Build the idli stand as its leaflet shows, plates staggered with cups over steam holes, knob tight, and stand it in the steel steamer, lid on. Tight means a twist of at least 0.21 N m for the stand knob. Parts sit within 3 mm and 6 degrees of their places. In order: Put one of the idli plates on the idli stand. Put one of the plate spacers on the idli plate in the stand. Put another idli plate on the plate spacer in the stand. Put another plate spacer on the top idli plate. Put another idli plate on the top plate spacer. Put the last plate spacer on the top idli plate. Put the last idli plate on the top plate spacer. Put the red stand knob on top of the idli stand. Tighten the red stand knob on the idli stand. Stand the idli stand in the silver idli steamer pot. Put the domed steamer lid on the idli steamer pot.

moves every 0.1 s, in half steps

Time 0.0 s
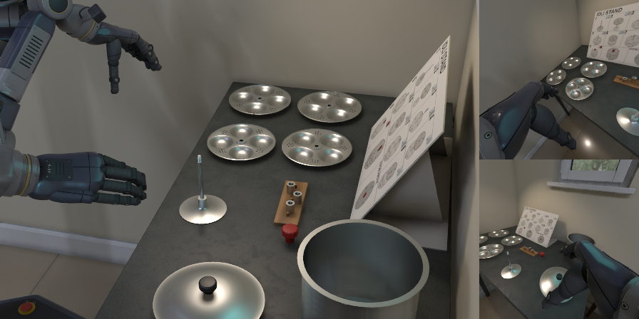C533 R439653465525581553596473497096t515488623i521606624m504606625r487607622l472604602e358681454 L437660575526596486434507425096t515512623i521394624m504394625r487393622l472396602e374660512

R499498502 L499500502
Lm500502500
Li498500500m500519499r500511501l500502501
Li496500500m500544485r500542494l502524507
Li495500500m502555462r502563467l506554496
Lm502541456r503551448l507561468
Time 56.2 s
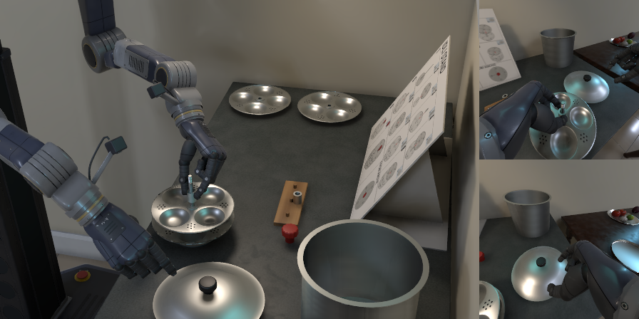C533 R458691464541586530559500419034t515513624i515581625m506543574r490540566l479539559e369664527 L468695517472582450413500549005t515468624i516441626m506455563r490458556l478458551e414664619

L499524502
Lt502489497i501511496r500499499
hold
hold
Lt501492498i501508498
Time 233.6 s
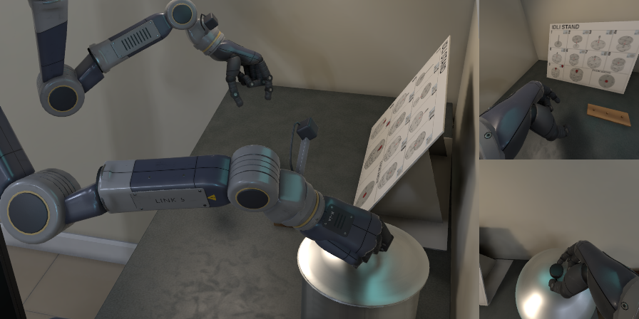C533 R538666445528582550587500451022t516522624i515572625m506544565r490542557l478541552e423640438 L499676578520587454408500460034t515487624i515420626m506456574r490460567l478461559e397664569

R491474485t499489500i500510500m500499507r500499504l501498506
R477456476t500493500i500507500m500500505r500497504
R458446469t500495500i500505500m500500504r500498503l500500502
R435450468t500495500i500506500r500499503l500500502
R413460476
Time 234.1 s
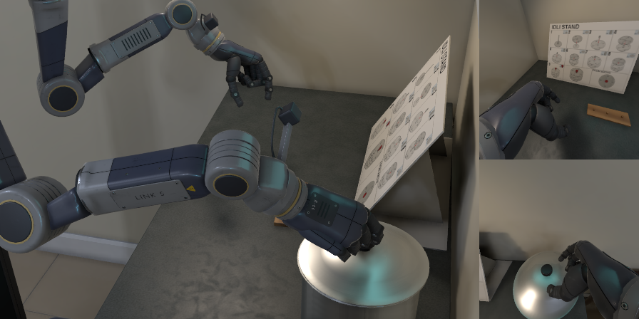C533 R530656439529582550587500450038t515510624i515584625m506543574r490539564l478540558e418642434 L499676578520587454408500460034t515487624i515420626m506456574r490460567l478461559e397664570

R398470482t500494500i500505500
R392474484i500503500r500501501e434536496
R406478488t500496500i500504500r500501501l501499501
R429484493r500501501
R457492497
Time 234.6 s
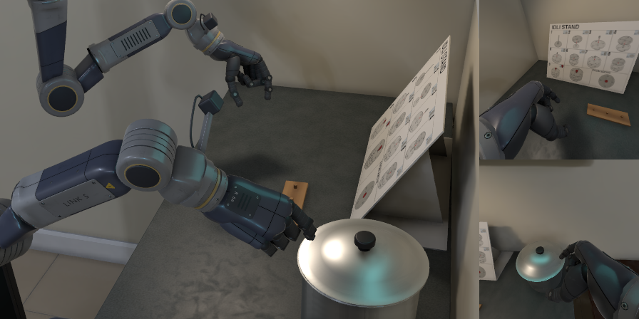C533 R507650435529582550587499450047t515504624i515590625m506543574r490540565l479539560e403651434 L499676578520587454408500460034t515487624i515420626m506456574r490460567l478461559e397664570

R481496500
hold
hold
hold
hold
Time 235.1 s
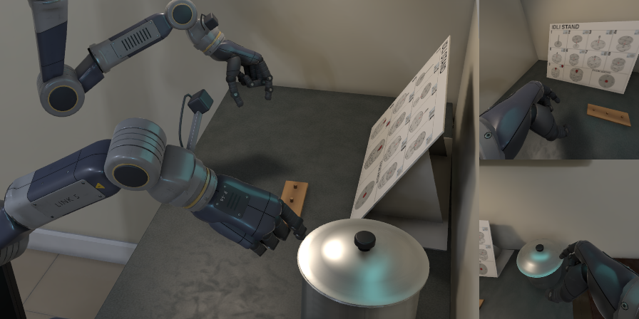C533 R503649435529582550587500450049t515503624i515591625m506543574r490540566l479539560e401652435 L499676578520587455408500460034t515487624i515420626m506456574r490460567l478461559e397664570

hold
hold
hold
hold
hold
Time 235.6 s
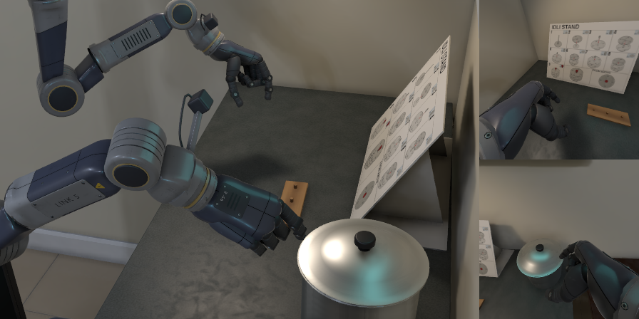C533 R503649435528582550587500451049t515503624i515591625m506543574r490540566l479539560e402652435 L499676578520587455408500460034t515487624i515420626m506456574r490460567l478461559e397664570

done
